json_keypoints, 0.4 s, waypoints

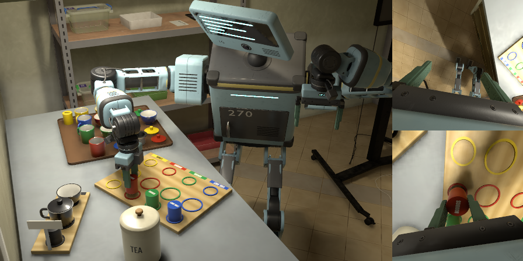R 480 -383 839, 0 0 -100, -99 15 0, 43. L 391 203 1058, 0 0 -100, 0 -100 0, 110. Base. Camera 1619 42 1654, -87 -16 -46, -17 98 0
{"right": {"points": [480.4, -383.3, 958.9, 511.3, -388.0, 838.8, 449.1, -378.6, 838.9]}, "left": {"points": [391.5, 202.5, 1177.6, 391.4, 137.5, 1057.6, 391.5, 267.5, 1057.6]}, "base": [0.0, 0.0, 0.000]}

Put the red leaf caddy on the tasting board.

{"right": {"points": [481.2, -382.5, 946.2, 507.2, -386.4, 826.2, 454.8, -378.5, 826.2]}, "left": {"points": [391.7, 202.6, 1177.5, 391.7, 137.6, 1057.5, 391.7, 267.6, 1057.5]}, "base": [0.0, 0.1, 0.000]}
